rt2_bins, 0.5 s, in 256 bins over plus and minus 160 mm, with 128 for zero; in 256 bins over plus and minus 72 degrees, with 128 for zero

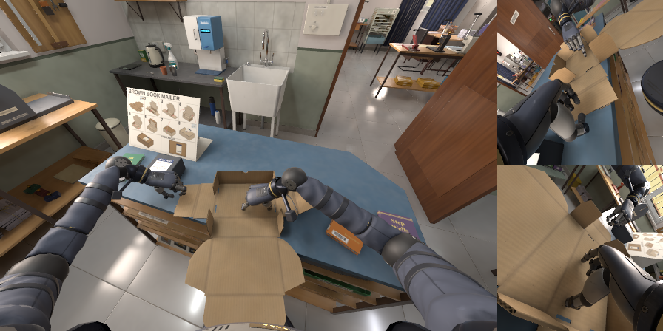R 454 -29 16, 15 1 -99, -1 100 1, 58, tips 14 -4 124, 14 94 125, 6 43 73, -10 41 64, -22 39 59. L 506 285 23, 1 -22 -98, -9 97 -22, 10, tips 17 -29 107, 18 -65 107, 6 -43 75, -10 -41 66, -22 -39 60. Base. Head 0 46. Camera 127 0 589, 70 0 -72, 0 -100 0

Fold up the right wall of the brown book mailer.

0 128 128 128 128 128 128 107 128 128 128 128 128 128 128 128 128 128 128 128 128 128 128 129 125 111 128 128 128 227 128 128 128 128 128 128 128 128 128 128 128 128 128 128 128 128 128 128 128 128
